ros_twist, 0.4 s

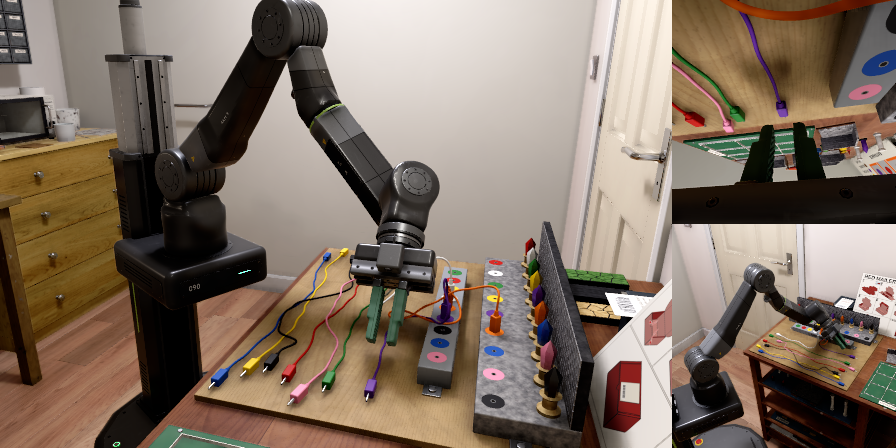R 723 -88 66, 34 -63 -70, 89 46 2, 17. Camera 1119 -547 407, -69 66 -30, 69 73 0

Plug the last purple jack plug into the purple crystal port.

twist: {linear: {x: 0.000, y: -0.012, z: -0.033}, angular: {x: -0.15, y: -0.03, z: 0.05}}
gripper: {position: 0.017}
